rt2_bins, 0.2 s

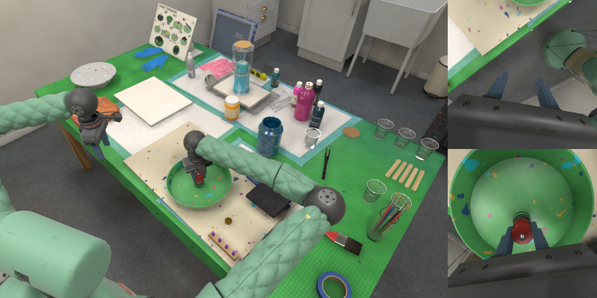R 671 3 96, 0 0 -100, 74 -67 0, 35. L 498 280 317, 0 -1 -100, -92 -39 0, 57. Base. Camera 8 -401 1061, 64 28 -72, 40 -92 0

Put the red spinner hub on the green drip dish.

0 128 129 122 127 128 128 196 128 128 128 128 128 128 122 128 128 128
